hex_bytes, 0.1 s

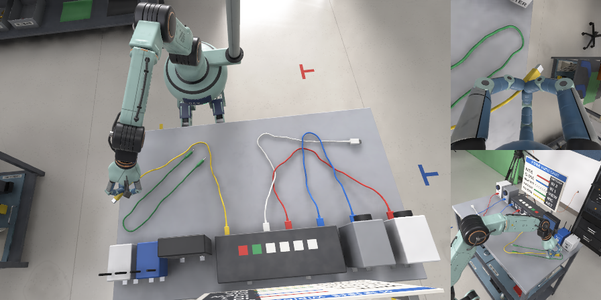R -394 858 224, -38 85 -36, -91 -27 31, 1, tips 0 -10 133, 5 3 130, -8 7 133. Base. Camera 948, -6 92 39, 100 7 0

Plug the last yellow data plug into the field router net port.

8547CB85688086D6E9FFF800800800800800800800800800800800800
